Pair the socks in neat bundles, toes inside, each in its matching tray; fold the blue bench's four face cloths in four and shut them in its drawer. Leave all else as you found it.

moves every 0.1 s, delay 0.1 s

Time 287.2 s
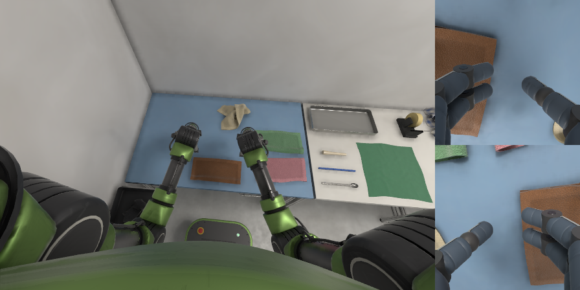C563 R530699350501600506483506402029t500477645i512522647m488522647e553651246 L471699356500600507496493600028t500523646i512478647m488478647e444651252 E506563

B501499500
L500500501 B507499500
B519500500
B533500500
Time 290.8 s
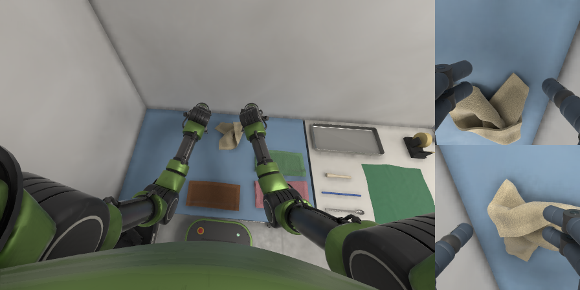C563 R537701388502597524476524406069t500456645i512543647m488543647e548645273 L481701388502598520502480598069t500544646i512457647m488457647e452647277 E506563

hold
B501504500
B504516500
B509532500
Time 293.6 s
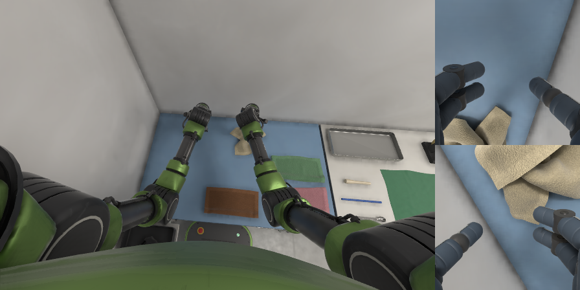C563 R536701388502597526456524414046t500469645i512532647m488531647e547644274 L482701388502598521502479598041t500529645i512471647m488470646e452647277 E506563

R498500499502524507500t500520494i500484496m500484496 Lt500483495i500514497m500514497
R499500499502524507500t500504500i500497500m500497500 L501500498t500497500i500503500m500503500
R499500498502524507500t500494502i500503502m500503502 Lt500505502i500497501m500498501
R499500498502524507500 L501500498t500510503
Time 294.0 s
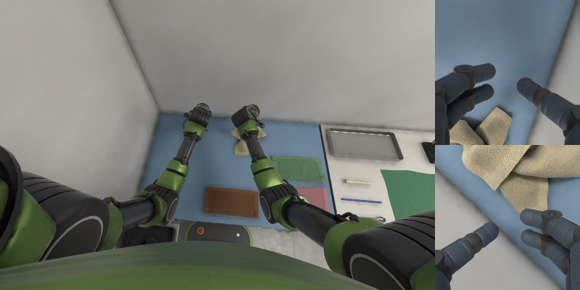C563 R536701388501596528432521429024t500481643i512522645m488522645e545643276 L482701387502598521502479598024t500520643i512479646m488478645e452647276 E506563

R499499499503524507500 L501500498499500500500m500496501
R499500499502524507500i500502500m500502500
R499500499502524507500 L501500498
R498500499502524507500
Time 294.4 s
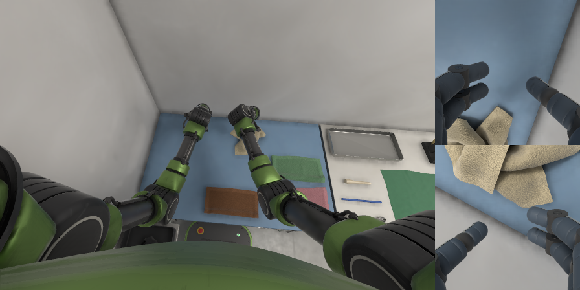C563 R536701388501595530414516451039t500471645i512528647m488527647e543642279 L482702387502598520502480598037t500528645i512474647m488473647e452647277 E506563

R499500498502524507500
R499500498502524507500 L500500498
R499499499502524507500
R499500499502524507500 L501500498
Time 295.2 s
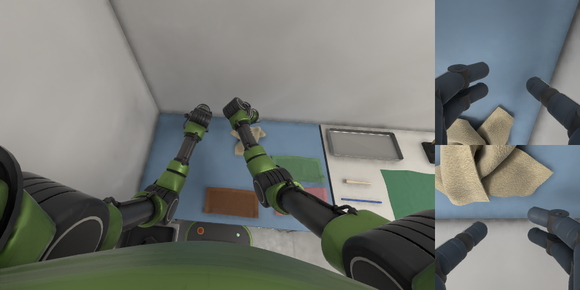C563 R535702388503594534400502504040t500471645i512528647m488528647e540638287 L482702386502598520502480598037t500528645i512474647m488473647e453647276 E506563

R500500498503523510500
R500500499503523510500 L501500498
R500500499503523510500
R500501499503523510500 L501500498499501500500
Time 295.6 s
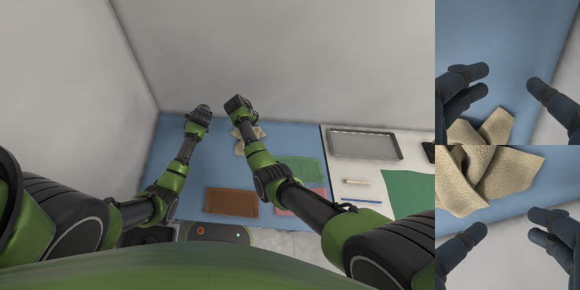C563 R535702388502593537405490530040t500471645i512528647m488528647e540636290 L483702386502598520502480598037t500528645i512474647m488473647e453647276 E506563

R500501498503522510500
R499501499503522510500 L501500498
R499500499503522511500
R500500499503523511500
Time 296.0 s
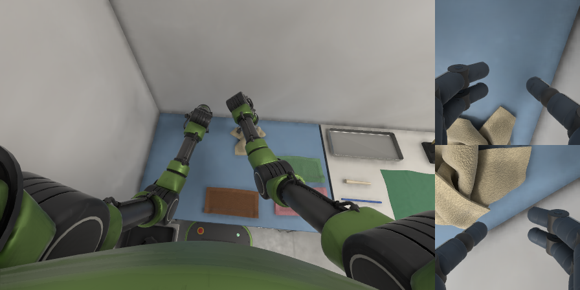C563 R534703388501592539417479552040t500471645i512528647m488528647e541635292 L483703386502598519502481598037t500528645i512474647m488473647e453647276 E506563

R500501499503523511500 L500500498
R500501499503523510500 L501500498
R500501499503522510500
R500501498503522510500 L501500498
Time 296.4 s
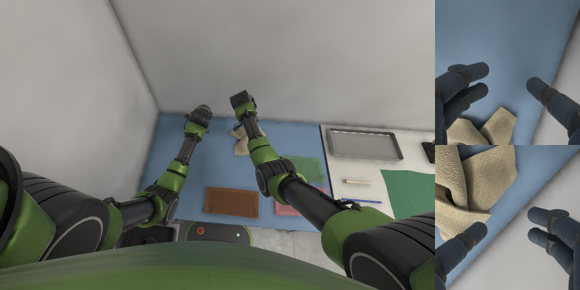C563 R534703388501591542437468570040t500471645i512528647m488528647e542634293 L483703386502598519502481598037t500528645i512474647m488473647e453647276 E506563

R500501499503523511500
R500502499503523511500 L501500498
R500502499503523511500 L501500498
R499502499503522510500
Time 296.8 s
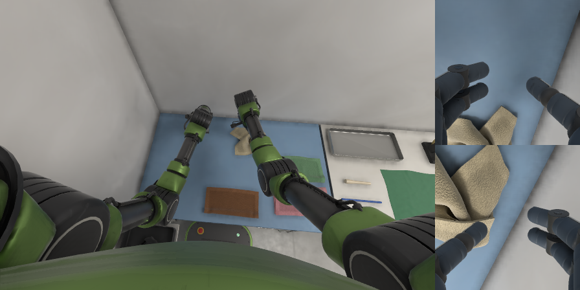C563 R534704388502589545461459583040t500471645i512528647m488528647e543634294 L483703385502598519502481598037t500528645i512474647m488473647e453647276 E506563

R500501499504522510500
R500501499504522510500 L500500498
R500501499504523510500
R500502499503523510500 L501500498499500500500
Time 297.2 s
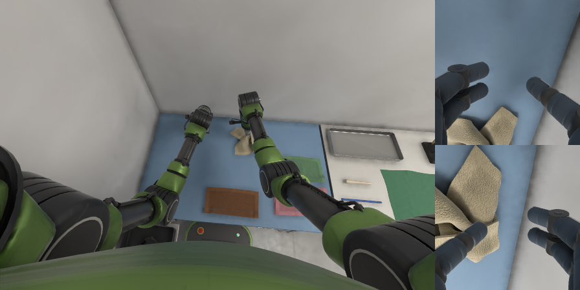C563 R534705388504587548488452587040t500471645i512528647m488528647e545635292 L483703385502598519502481598037t500528645i512474647m488473647e453647276 E506563

R499502499504523509500 L501500498
R499502499504524506500
R499503499505524504500 L501501498
R499503500505524502500
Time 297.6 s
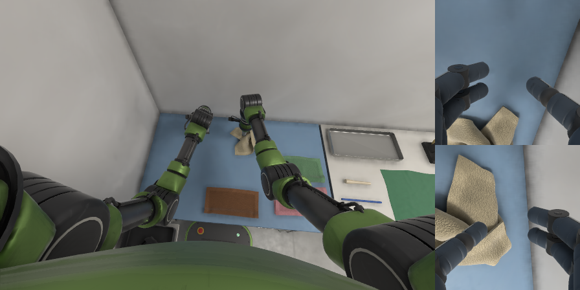C563 R534706389509586550516449584040t500471645i512528647m488528647e546636291 L484704385502598518502482598037t500528645i512474647m488473647e453647276 E506563

R499503500504523502500
R499501500503517501500
hold
hold
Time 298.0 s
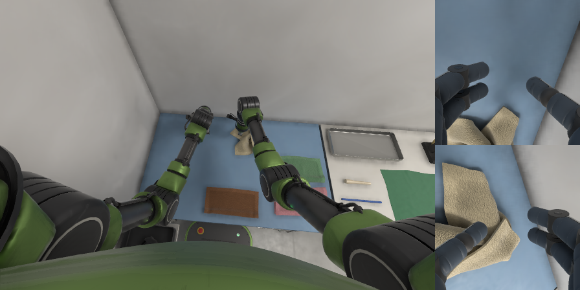C563 R534707389520584550536446576040t500471645i512528647m488528647e545637290 L484704385502598518502482598037t500528645i512474647m488473647e453647276 E506563

hold
hold
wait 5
R500500500502508500500
R500502501503516501500 L500500498
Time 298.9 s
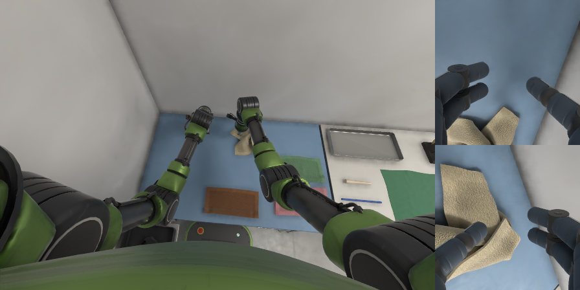C563 R534707389521584550537446575040t500471645i512528647m488528647e545637290 L484704385502598518502482598037t500528645i512474647m488473647e453647276 E506563

R500503501504522501500 L501500498
R500504501504524502500
R499504501505524501500 L501500498
R499504502505524501500
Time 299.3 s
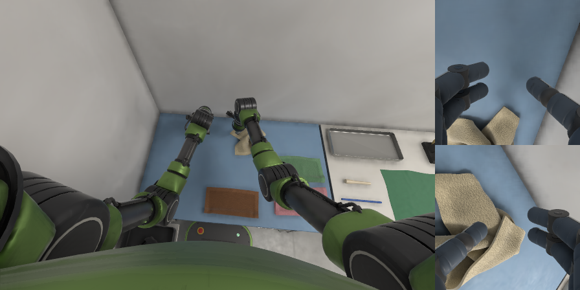C563 R534708390531582548554443562040t500471645i512528647m488528647e544636290 L484704384502598518502482598037t500528645i512474647m488473647e453647276 E506563

R499504502505524501500
R500505502505525502500 L501500498
R501505502505525502500
R501505502505524502500 L501500498
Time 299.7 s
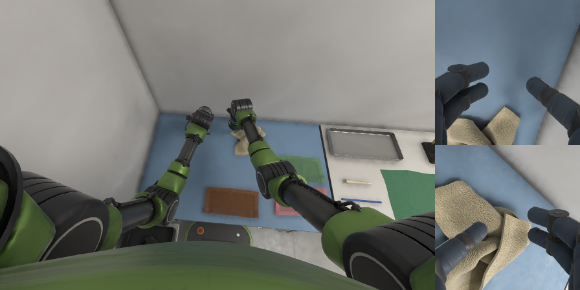C563 R534710391543580542570441541040t500471645i512528647m488528647e542635292 L484704384502598518502482598037t500528645i512474647m488473647e453647276 E506563

R500505502504522501500
R500504502504520501500 L500500498499500500500
R500503502503517501500
R500502501503513501500
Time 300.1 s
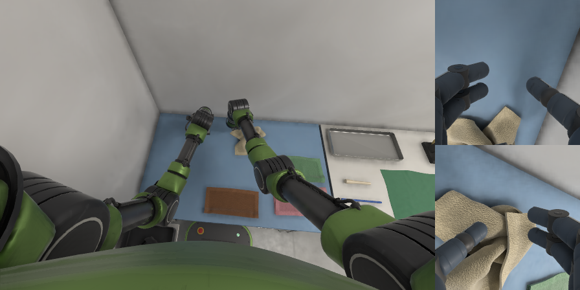C563 R535711392552579534578441520040t500471645i512528647m488528647e540632295 L484705384502598517502483598037t500528645i512474647m488473647e453647275 E506563

R500501500502508501500
L501499499
hold
hold
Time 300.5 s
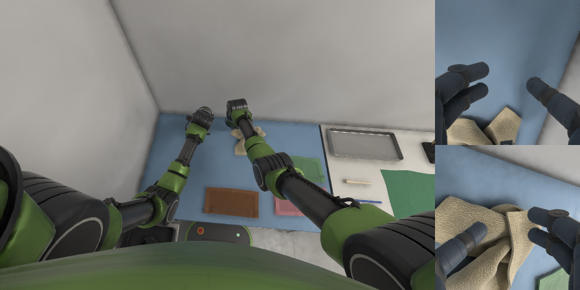C563 R535712392554579530580441511040t500471645i512528647m488528647e540631297 L484705384502599517502483599037t500528645i512474647m488473647e453647276 E506563

hold
R502506498
R503512498
R505516498
R507516498
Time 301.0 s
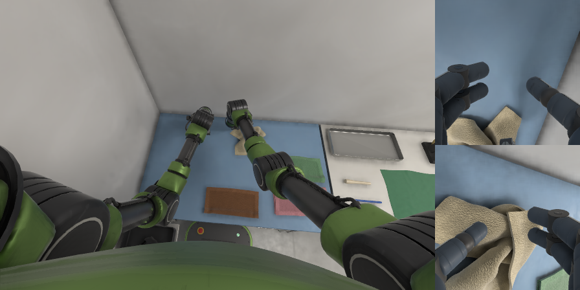C563 R535714392554579530580441511040t500471645i512528647m488528647e540631298 L484705384502599517502483599037t500528645i512474647m488473647e453647276 E506563

R508513497
R509510497
R511506497
R513504497
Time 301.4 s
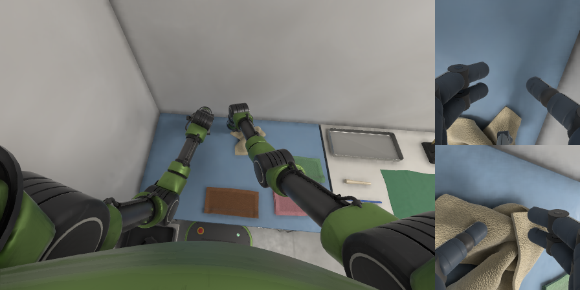C563 R537719391554579530580441511040t500471645i512528647m488528647e540629299 L484705384502599517502483599037t500528645i512474647m488473647e453647276 E506563

R515502497
R516501498
R515500498
R514500497
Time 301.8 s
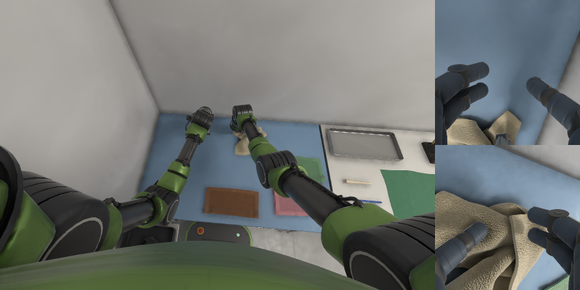C563 R542720391554579530580441511040t500471645i512528647m488528647e542630298 L484705384502599517502483599037t500528645i512474647m488473647e453647276 E506563

R514499497
R513499497
hold
R504499498
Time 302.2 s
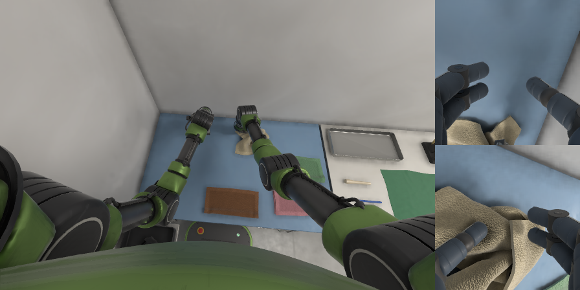C563 R546720391554579530580441511040t500471645i512528647m488528647e544632297 L484705384502599517502483599037t500528645i512474647m488473647e453647276 E506563

hold
hold
hold
R501496498
R501493497
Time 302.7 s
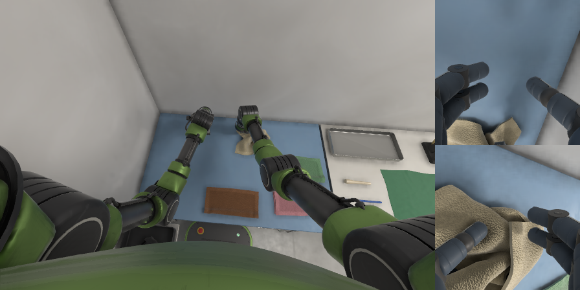C563 R547720390554579530580441511040t500471645i512528647m488528647e545632296 L484705384502599517502483599037t500528645i512474647m488473647e453647276 E506563

R502492497
R502494496
R504496495
R506498493
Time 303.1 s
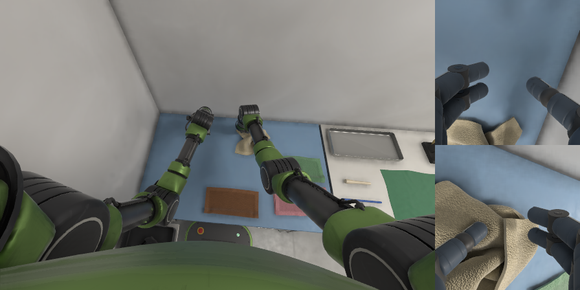C563 R548718390554579530580441511040t500471645i512528647m488528647e545634295 L484705384502599517502483599037t500528645i512474647m488473647e453647276 E506563

R509500493
R511500493
R512500495
R511501495
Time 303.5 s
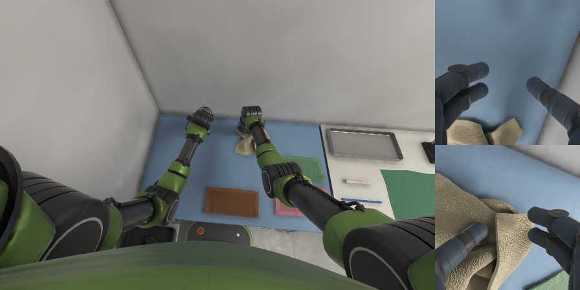C563 R551718388554579530580441511040t500471645i512528647m488528647e546635292 L484705384502599517502483599037t500528645i512474647m488473647e453647276 E506563

R510501496
R509501497
R507500498
hold
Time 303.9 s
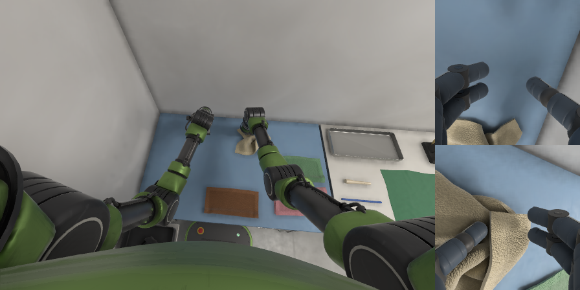C563 R554719387554579530580441511040t500471645i512528647m488528647e548637291 L484705384502599517502483599037t500528645i512474647m488473647e453647276 E506563

hold
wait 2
R497500499t500502500i500498500m500498500
R494502500t500511497i500491498m500491498
R494504500t500503499i500497499m500497499
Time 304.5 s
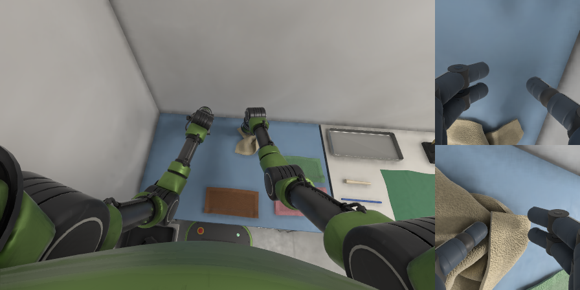C563 R555719387554579530580441511040t500471645i512528647m488528647e548637290 L484705384502599517502483599037t500528645i512474647m488473647e453647276 E506563

R497505500t500511497i500491498m500491498
R499506500t500497502i500501501m500502501
R500507500t500504500i500496500m500497500
R500508500t500495502i500503501m500503501
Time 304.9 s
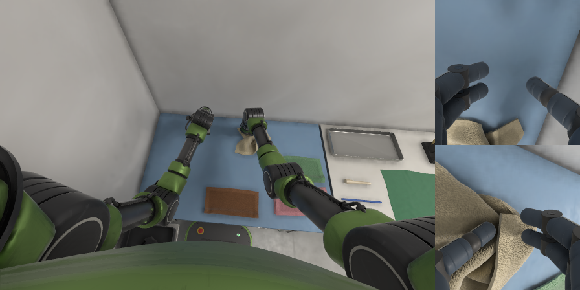C563 R553721387554579530580441511024t500480644i512521645m488521645e548636292 L484705384502599517502483599037t500528645i512474647m488473647e453647276 E506563

R501508499
R500505499
R500503499
hold
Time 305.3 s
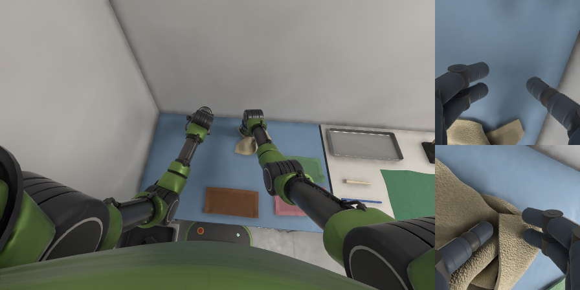C563 R553723387554579530580441511029t500477645i512523646m488523646e547634294 L484705384502599517502483599037t500528645i512474647m488473647e453647276 E506563

Rt500497500
hold
Rt500496501
R500500498500500498500t500502500i500498500m500498500
R499500498501501496500t500512497i500491498m500491498
R498501498502501493500t500520492i500484495m500484495
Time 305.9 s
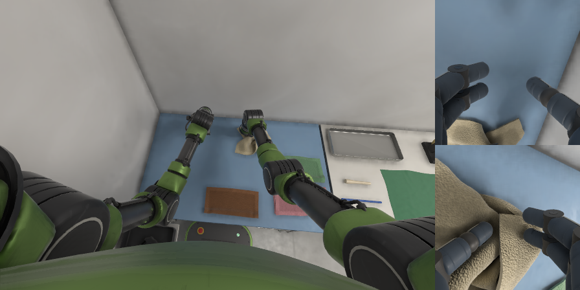C563 R553724388554579530580441511029t500477645i512523646m488523646e547634294 L484705384502599517502483599037t500528645i512474647m488473647e453647276 E506563

R497501499502502492500t500520491i500483494m500483494
R497501499502501493500t500511496i500490497m500490497
Rt500500502i500498501m500497501
Rt500496504i500502503m500500502
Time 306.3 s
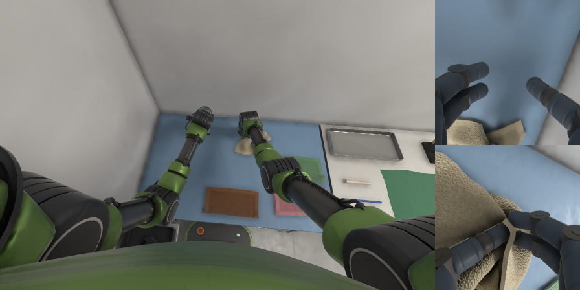C563 R553724387560574530575435509000t500494638i512509642m488511643e545633295 L484705384502599517502483599037t500528645i512474647m488473647e453647276 E506563

R500498499501500499500t500495504i500502502m500501501
Rm500501501
Rt500497502i500502501
Rt500497502m500501501
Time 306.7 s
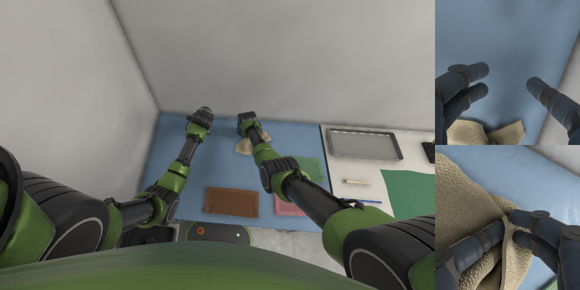C563 R553724387562572531574433508004t500490643i512511645m488512645e544633295 L484705384502599517502483599037t500528645i512474647m488473647e453647276 E506563

Ri500502501
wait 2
Rt500501500i500499500m500498500
Rt500510495i500491497m500491497
Rt500521489i500483493m500483493
Rt500526484i500478489m500478489
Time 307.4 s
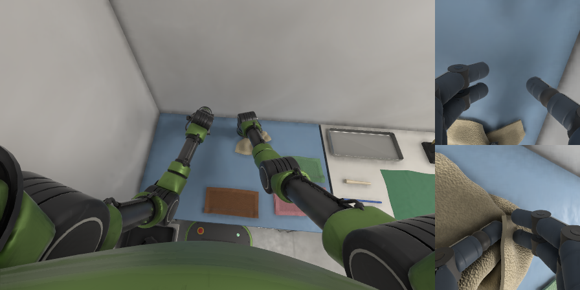C563 R553724387562572531574433508004t500490644i512511645m488511646e544633295 L484705384502599517502483599037t500528645i512474647m488473647e453647276 E506563

hold
Rt500521487i500482491m500480490
hold
hold
Rt500521487
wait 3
R501496499500502504500
R501492499501504507500 L501499498
